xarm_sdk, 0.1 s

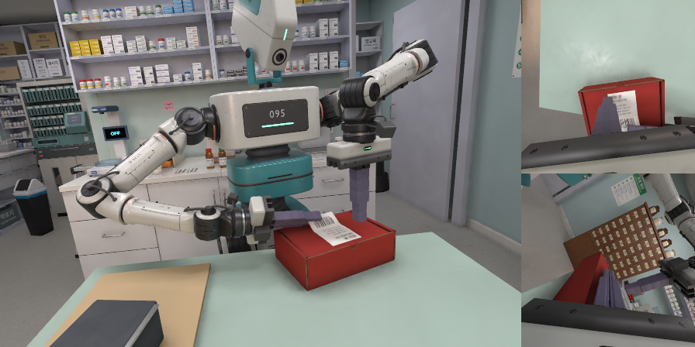R 353 -1 954, 12 99 -11, 53 3 85, 0. L 448 56 983, -1 1 -100, 6 -100 -1, 0. Base. Camera 938 -318 1242, -92 29 -24, 32 94 -9
right.set_servo_cartesian([353.1, -0.9, 954.1, 97.4, -31.2, 169.5])
right.set_gripper_position(2)
left.set_servo_cartesian([448.3, 56.1, 982.9, -179.5, 0.3, 3.2])
left.set_gripper_position(0)
base.move(0.0, 0.0, 0.0)

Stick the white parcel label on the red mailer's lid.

right.set_servo_cartesian([353.3, -0.8, 954.3, 97.4, -31.1, 169.5])
left.set_servo_cartesian([450.4, 24.7, 962.1, -179.8, 0.0, 3.3])
left.set_gripper_position(13)
base.move(-0.2, 0.0, 0.0)
